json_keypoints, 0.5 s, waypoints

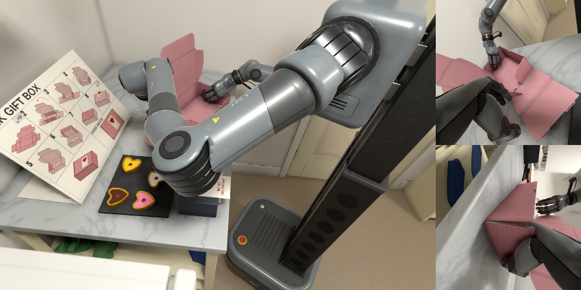R 533 -108 30, 77 -4 -63, 3 100 -1, 4, tips 16 37 122, 24 57 123, 6 59 124, -14 59 121. L 531 215 106, 25 12 -96, 4 99 13, 52, tips 16 -13 124, 27 -80 125, 6 -81 124, -16 -81 121. Base. Camera 33 660 646, 35 -61 -71, -84 -55 6
{"right": {"points": [440.1, -103.2, 106.4, 532.5, -119.6, 30.6, 533.3, -95.5, 30.3], "thumb": [16.1, 37.3, 122.4], "index": [24.5, 57.3, 123.2], "middle": [5.6, 58.7, 124.0], "ring": [-13.7, 59.3, 121.4]}, "left": {"points": [501.3, 201.0, 221.5, 532.2, 250.9, 110.9, 529.7, 180.0, 101.4], "thumb": [16.2, -12.6, 123.6], "index": [26.6, -80.4, 124.5], "middle": [5.6, -81.0, 124.5], "ring": [-15.6, -80.9, 121.1]}, "base": [0.0, 0.0, 0.000]}

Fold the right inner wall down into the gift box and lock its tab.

{"right": {"points": [435.7, -104.1, 102.8, 532.6, -118.0, 32.5, 533.2, -97.1, 32.4], "thumb": [21.1, 65.1, 109.3], "index": [23.5, 44.9, 118.2], "middle": [5.6, 51.3, 121.0], "ring": [-13.7, 54.4, 119.6]}, "left": {"points": [500.7, 200.6, 221.1, 531.9, 250.4, 110.5, 529.4, 179.1, 101.1], "thumb": [16.3, -12.3, 123.5], "index": [27.1, -80.5, 124.6], "middle": [5.6, -81.3, 124.4], "ring": [-15.7, -81.4, 121.2]}}
